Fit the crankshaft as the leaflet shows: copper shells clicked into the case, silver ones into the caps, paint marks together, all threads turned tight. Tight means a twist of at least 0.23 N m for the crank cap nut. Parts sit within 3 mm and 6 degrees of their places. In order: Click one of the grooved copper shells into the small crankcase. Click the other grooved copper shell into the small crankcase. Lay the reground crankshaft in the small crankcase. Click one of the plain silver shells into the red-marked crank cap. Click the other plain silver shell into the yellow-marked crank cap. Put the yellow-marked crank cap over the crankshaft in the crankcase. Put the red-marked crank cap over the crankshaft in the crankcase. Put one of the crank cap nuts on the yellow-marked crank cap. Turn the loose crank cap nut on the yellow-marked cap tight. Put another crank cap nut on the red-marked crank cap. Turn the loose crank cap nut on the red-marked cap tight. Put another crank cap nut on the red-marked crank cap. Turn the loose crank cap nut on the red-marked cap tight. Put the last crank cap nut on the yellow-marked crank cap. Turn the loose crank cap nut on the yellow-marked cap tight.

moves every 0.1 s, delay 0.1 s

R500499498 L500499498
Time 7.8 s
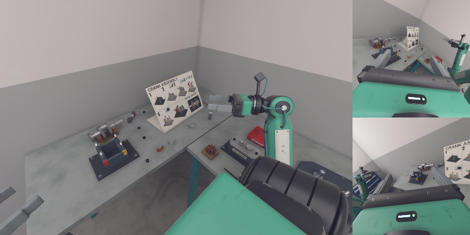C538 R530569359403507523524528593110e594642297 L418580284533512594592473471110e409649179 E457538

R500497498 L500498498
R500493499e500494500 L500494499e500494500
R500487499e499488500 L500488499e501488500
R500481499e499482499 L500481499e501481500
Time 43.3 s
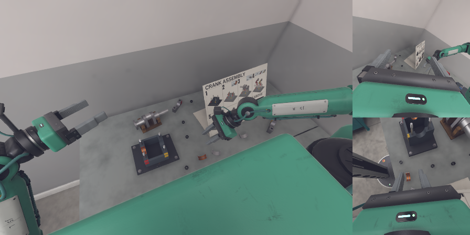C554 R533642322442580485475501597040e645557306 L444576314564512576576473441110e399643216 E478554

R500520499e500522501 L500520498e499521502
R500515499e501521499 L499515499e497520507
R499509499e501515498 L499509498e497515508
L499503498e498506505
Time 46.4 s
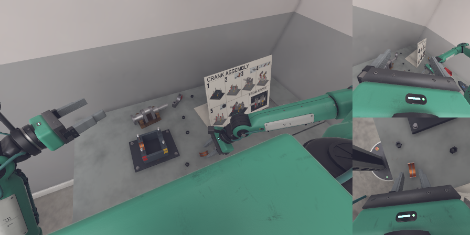C554 R536660314455588489476500597040e640563314 L444574313564512576576473441110e398643218 E478554

R496519499
R498514499
R500509499
R500507499
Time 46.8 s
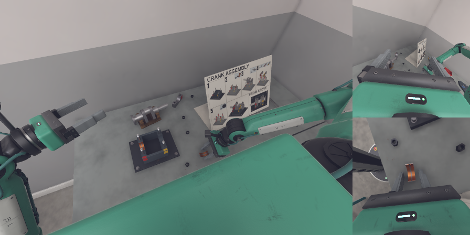C554 R534667314454588489477501597040e637566317 L444574313564512576576473441110e398643218 E478554

R500508499
hold
hold
hold
R500504499501500500475
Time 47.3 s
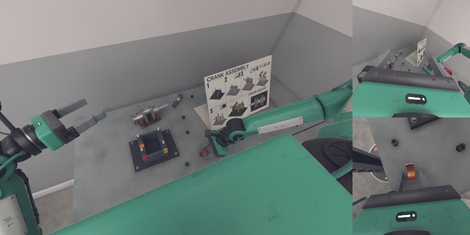C554 R534667315454588489477501597040e637566318 L444574314564512576576473441110e398643218 E478554

R500501499
R500500500
R499500501501501500493
Re498498503
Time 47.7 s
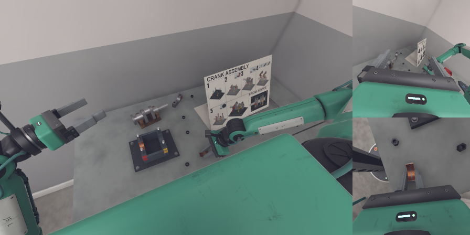C554 R534667314454588489477501597019e637566318 L444574314564512576576473441110e398643218 E478554

hold
R499500499501500500504
hold
hold
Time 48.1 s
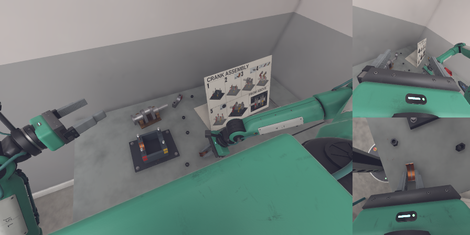C554 R534668314454588489478500598019e636566318 L444574314564512576576473441110e398643218 E478554

hold
hold
R499496499
R498491501500501500500
R494480505500506500500
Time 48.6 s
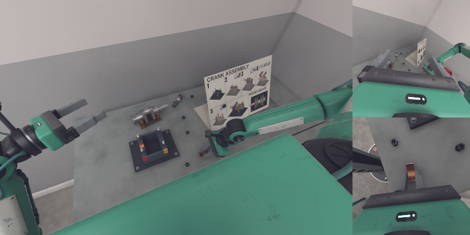C554 R534667314454588490478500598019e637566318 L444574313564512576576473441110e399643218 E478554

R489469509500511500500
R481459515500518500500
R474453520500523500500
R468452523501527501500
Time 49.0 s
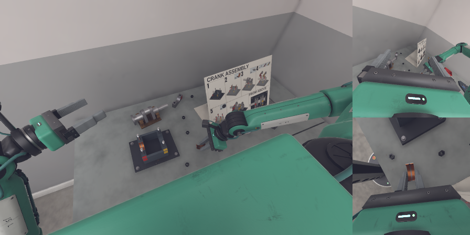C554 R529653320453588498497501600019e638564316 L444574313564512576576473441110e398643218 E478554

R465454523501528501500e479499526
R460455522500528501500e468502536
R457458521500528500500e456504544
R453465517500528500500e444509548
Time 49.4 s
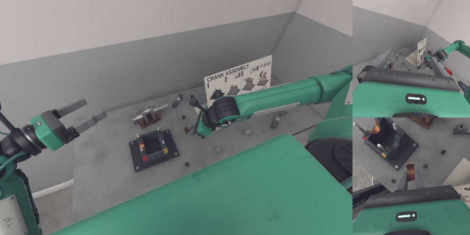C554 R514634329456588516536500593019e630563326 L444574313564512576576473441110e398643218 E478554

R450472514500528501500e433510548
R447482508500529501500e422512547
R449494500501529500500
R459511488501529500500
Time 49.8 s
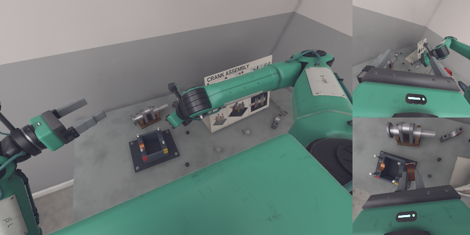C554 R493625335466588532570500572019e604567345 L444574313564512576576473441110e399643218 E478554

R473525479500527500500
R488531476500523501500
R499531478501518501500
R504524486501510500500e486520496
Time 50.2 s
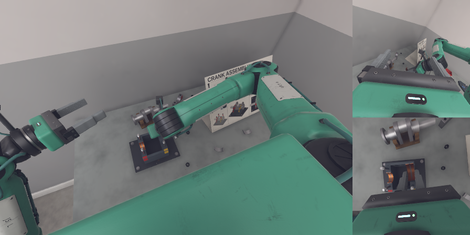C554 R484635327480588542590500543019e577581352 L445574313564512576576473441110e399643218 E478554

R504514493500504500500
hold
R501501499
hold
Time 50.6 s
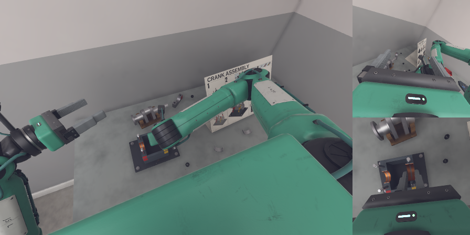C554 R485640324482588544593500537019e573587350 L445574313564512576576473441110e399643218 E478554

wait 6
R501500499
hold
hold
hold
R501503499
R501508498500499499500
R500514498
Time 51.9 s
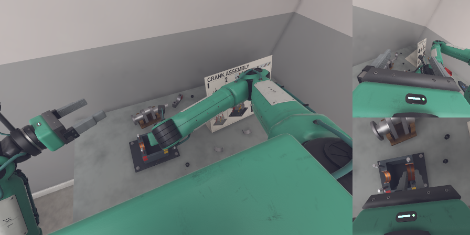C554 R485641324482588544593500537019e573587350 L445574313564512576576473441110e399643218 E478554

R500518498499499499500
R500520498
R501519499
R501516499
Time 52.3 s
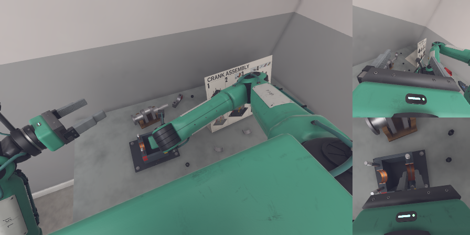C554 R484648324483589542592499538019e573591349 L445574313564512576576473441110e399643218 E478554

R501512499
R500507499
R501504499
Re499498501
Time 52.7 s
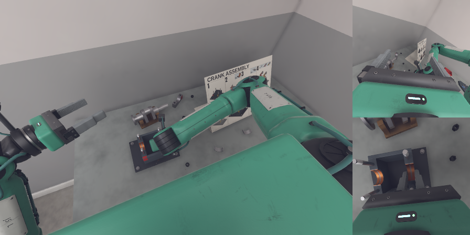C554 R484653324483589543592500538019e574593348 L445574313564512576576473441110e399643218 E478554

hold
R501502499
hold
R501499499500500500500
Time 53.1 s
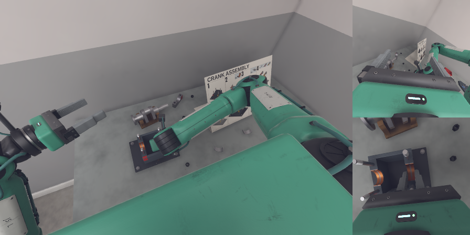C554 R484653324482589543592500538019e573593348 L445574313564512576576473441110e399643218 E478554

hold
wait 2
R500499499500500500510
R500499499500500500507
hold
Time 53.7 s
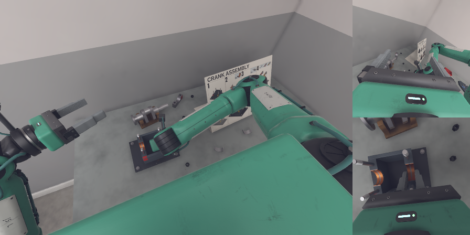C554 R484653324482589543592500538029e573593348 L445574313564512576576473441110e399643218 E478554

R501500500
R500500502
R499498504
R499496504
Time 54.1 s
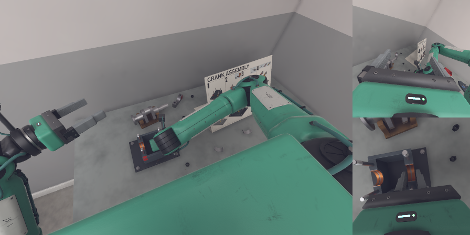C554 R484654325483589543592500538026e574593348 L445574313564512576576473441110e399643218 E478554

R499496503
hold
hold
hold
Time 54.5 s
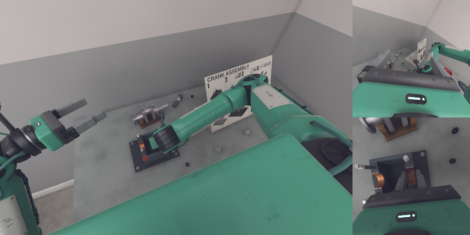C554 R484653326483589543592500538026e574592348 L445574313564512576576473441110e399643218 E478554

R501499499500499500487
hold
hold
hold
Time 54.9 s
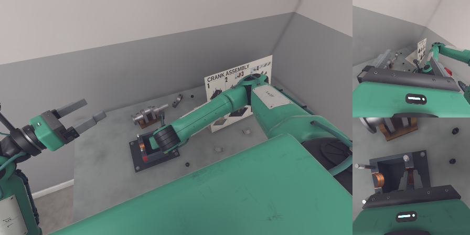C554 R484653326482589542592500539013e574591348 L445574313564512576576473441110e399643218 E478554

R500500499
R500502499
R500504499
R501505499
R501505499
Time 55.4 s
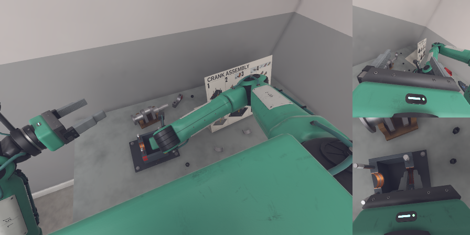C554 R484654326482589542592500539013e574592348 L445574313564512576576473441110e399643218 E478554

R501507499
R501510499
R502512499
R502514499
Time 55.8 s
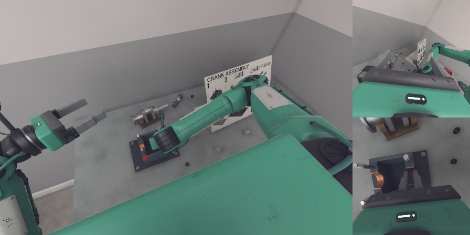C554 R483654327481588543592500539013e574593348 L444574313564512576576473441110e399643218 E478554

R503516499
R503517499
R501500500499500499500
hold
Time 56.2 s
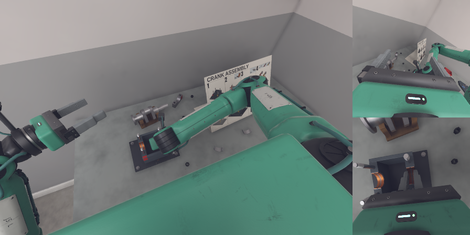C554 R483654327481588544592501539013e574593349 L444574314564512576576473441110e399643218 E478554

hold
hold
hold
hold
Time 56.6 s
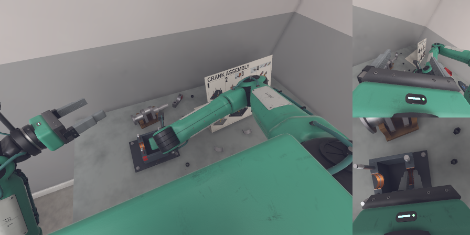C554 R483654326482588543592500539013e574593348 L445574313564512576576473441110e399643218 E478554

R503495498499500499540
R502487498499500499540
R499475502500500500540
R496466506500499500536
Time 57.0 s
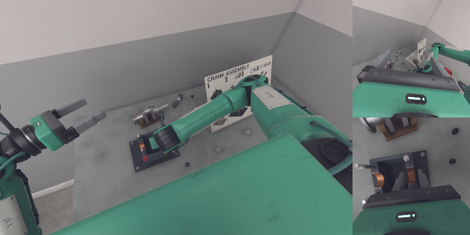C554 R484652326482589543592500539048e574592348 L445574313564512576576473441110e399643218 E478554

R490462517500496500500e498473510
R483463528501494501500e499468511
R476469540501493501500
R473477547501492501500
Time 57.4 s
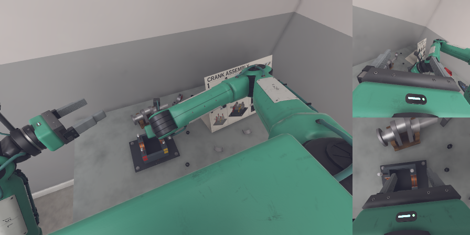C554 R479638333480588542590500543084e573582352 L445574313564512576576473441110e399643218 E478554

R471487551502491501500
R472495550502492501500e493488504
R476506541501493501500
R482513531501495501500
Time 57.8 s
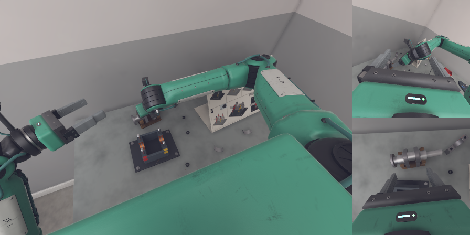C554 R468632353474587541585499553084e572575354 L445574313564512576576473441110e399643218 E478554

R490515517501497501500
R497510507501498501500
R500505500
hold
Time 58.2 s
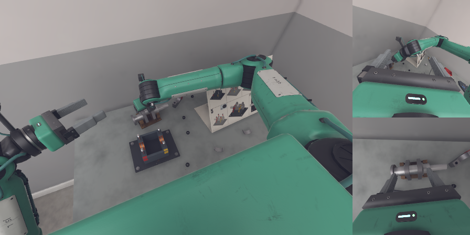C554 R462637362471587540581500558084e570576354 L445574313564512576576473441110e399643217 E478554

hold
hold
hold
R500503503500502500500
R498508507500503500500
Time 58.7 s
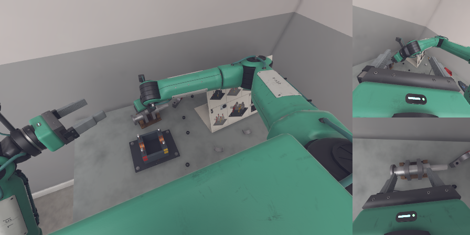C554 R462637362471587541581500558084e570577354 L445574313564512576576473441110e399643217 E478554

R497513510500504500500
R497516511500505500500
R498516507
R500514502
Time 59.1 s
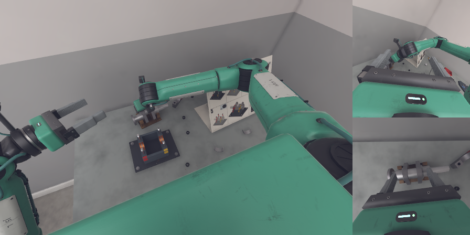C554 R461643366474587542585500553084e567580353 L445574313564512576576473441110e399643217 E478554

R501511499501500500500
R501507499
R500504499
hold
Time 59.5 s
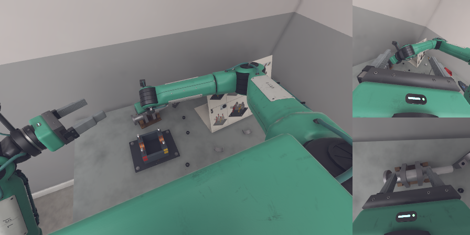C554 R461648367474587543585500553084e567583353 L445574313564512576576473441110e399643217 E478554

hold
hold
R501498499500500500460
R501498499500500500460
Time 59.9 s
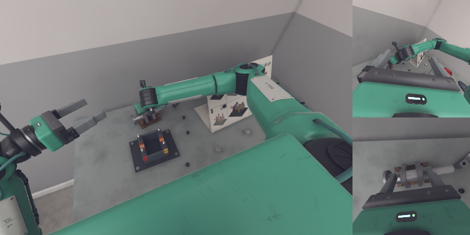C554 R461648367474587543585500553082e567583352 L445574313564512576576473441110e399643217 E478554

R501499499500500500460
R500500499500500500490
R500500499500500500490
R500500499500500500490
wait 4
R500498499e499497501
R500495499e499495502
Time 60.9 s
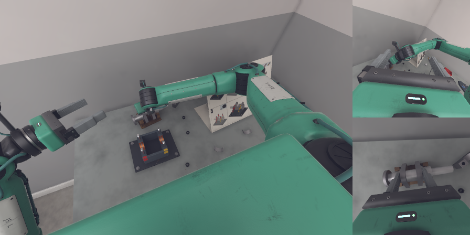C554 R460648367474587543585500553060e566583353 L445574313564512576576473441110e399643217 E478554

R500490499e500493502
R500482499
R500471498501499501500
R499460497502497502500
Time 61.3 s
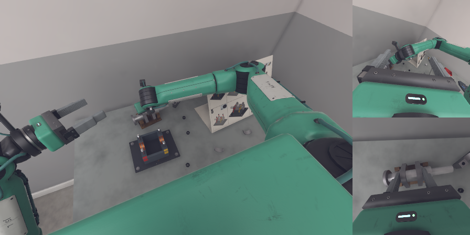C554 R461648366475588541585499552060e567581352 L445574313564512576576473441110e399643216 E478554

R500450494502492502500
R501456493501488501500
R500466493502484502500
R499477493502482502500e512487501
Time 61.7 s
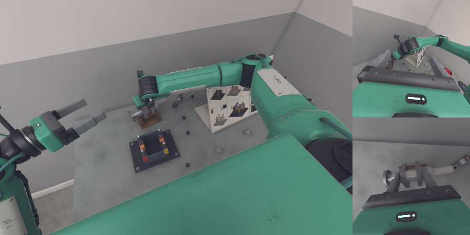C554 R461634365471588538579500561060e570574354 L445574312564512576576473441110e399643216 E478554

R500479493501481501500e512486501
R501478492501481501500e511488500
R501478490502480501500e513487500 L501499497
R502479489502480501500e510487500
